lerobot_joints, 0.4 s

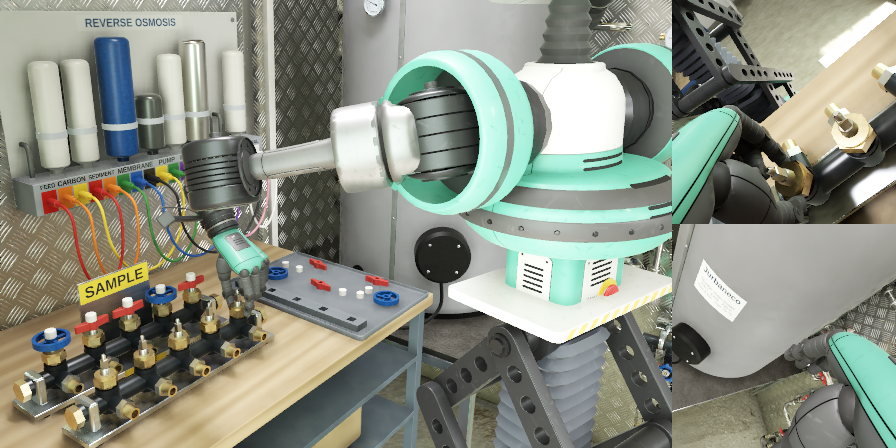R joints 66 118 -15 137 106 -94 58, 264 -355 486, -1 0 -100, 88 -48 -1, 96, tips 15 -12 123, 21 106 124, 4 106 125, -13 107 122, -28 104 102. L joints 75 43 -94 67 106 -101 -144, 432 287 84, 0 0 -100, 97 22 0, 16, tips 15 -24 124, 15 -66 126, 7 -43 73, -10 -41 66, -21 -40 59. Torso joints 335. Base. Camera -505 753 597, 77 -56 -32, -58 -81 1
{"right_j1.pos": 65.9, "right_j2.pos": 118.2, "right_j3.pos": -15.2, "right_j4.pos": 137.0, "right_j5.pos": 105.9, "right_j6.pos": -93.7, "right_j7.pos": 58.0, "right_grip.pos": 100, "right_thumb_x.pos": 15.0, "right_thumb_y.pos": -12.0, "right_thumb_z.pos": 123.1, "right_index_x.pos": 21.1, "right_index_y.pos": 105.7, "right_index_z.pos": 124.2, "right_middle_x.pos": 4.0, "right_middle_y.pos": 106.3, "right_middle_z.pos": 125.3, "right_ring_x.pos": -12.5, "right_ring_y.pos": 106.7, "right_ring_z.pos": 121.6, "right_little_x.pos": -28.2, "right_little_y.pos": 104.4, "right_little_z.pos": 102.2, "left_j1.pos": 75.3, "left_j2.pos": 43.2, "left_j3.pos": -93.6, "left_j4.pos": 66.8, "left_j5.pos": 106.4, "left_j6.pos": -101.0, "left_j7.pos": -143.7, "left_grip.pos": 16, "left_thumb_x.pos": 14.8, "left_thumb_y.pos": -24.1, "left_thumb_z.pos": 124.2, "left_index_x.pos": 15.0, "left_index_y.pos": -66.4, "left_index_z.pos": 125.8, "left_middle_x.pos": 6.5, "left_middle_y.pos": -43.2, "left_middle_z.pos": 73.5, "left_ring_x.pos": -9.9, "left_ring_y.pos": -40.6, "left_ring_z.pos": 65.8, "left_little_x.pos": -21.2, "left_little_y.pos": -39.6, "left_little_z.pos": 59.0, "t1.pos": 335.5, "forward.pos": 0.0, "left.pos": 0.0, "turn_left.pos": 0.0}

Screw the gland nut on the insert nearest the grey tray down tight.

{"right_j1.pos": 65.6, "right_j2.pos": 118.0, "right_j3.pos": -14.9, "right_j4.pos": 137.0, "right_j5.pos": 105.9, "right_j6.pos": -93.8, "right_j7.pos": 58.2, "right_grip.pos": 100, "right_thumb_x.pos": 14.9, "right_thumb_y.pos": -12.0, "right_thumb_z.pos": 123.1, "right_index_x.pos": 21.1, "right_index_y.pos": 105.6, "right_index_z.pos": 124.2, "right_middle_x.pos": 3.9, "right_middle_y.pos": 106.3, "right_middle_z.pos": 125.3, "right_ring_x.pos": -12.6, "right_ring_y.pos": 106.7, "right_ring_z.pos": 121.6, "right_little_x.pos": -28.2, "right_little_y.pos": 104.3, "right_little_z.pos": 102.2, "left_j1.pos": 75.2, "left_j2.pos": 43.3, "left_j3.pos": -93.6, "left_j4.pos": 66.7, "left_j5.pos": 106.3, "left_j6.pos": -100.9, "left_j7.pos": -143.9, "left_grip.pos": 0, "left_thumb_x.pos": 18.8, "left_thumb_y.pos": -62.1, "left_thumb_z.pos": 108.2, "left_index_x.pos": 22.0, "left_index_y.pos": -29.3, "left_index_z.pos": 106.8, "left_middle_x.pos": 6.6, "left_middle_y.pos": -43.3, "left_middle_z.pos": 68.3, "left_ring_x.pos": -9.9, "left_ring_y.pos": -40.5, "left_ring_z.pos": 60.4, "left_little_x.pos": -20.4, "left_little_y.pos": -40.7, "left_little_z.pos": 54.7, "t1.pos": 335.4, "forward.pos": 0.1, "left.pos": 0.0, "turn_left.pos": 0.0}
